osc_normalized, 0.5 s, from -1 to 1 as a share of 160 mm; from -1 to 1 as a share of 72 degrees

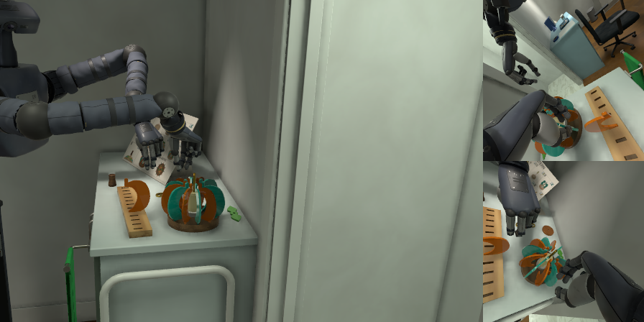R 660 -140 1181, 0 0 -100, 34 94 0, 12, tips 15 33 124, 24 61 126, 6 60 125, -10 41 66, -21 39 60. L 518 -6 1133, 14 3 -99, -57 82 -6, 12, tips 15 -33 124, 24 -60 125, 6 -60 125, -10 -41 66, -22 -39 59. Base. Camera 961 -1422 1592, -9 95 -28, 99 11 5

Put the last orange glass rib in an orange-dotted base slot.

[0.000, 0.000, 0.000, 0.000, 0.000, 0.000, 0.74, 0.000, 0.000, 0.000, 0.000, 0.000, 0.000, 0.000, 0.000, 0.000, 0.000, 0.000, 0.000, 0.000, 0.000, 0.000, -0.155, -0.060, -0.155, 0.008, -0.009, -0.094, 0.76, 0.000, 0.000, 0.000, 0.000, 0.000, 0.000, 0.000, 0.000, 0.000, 0.000, 0.000, 0.000, 0.000, 0.000, 0.000, 0.000, 0.000, 0.000]
